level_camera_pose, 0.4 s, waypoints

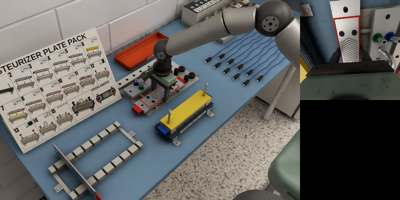R 73 837 810, 0 100 0, -70 0 72, 58. Base. Camera 1724, 3 73 68, 100 -4 0
R518709453500600500430500572058 B500500500

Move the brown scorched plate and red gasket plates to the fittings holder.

R518710452500600501430500572068
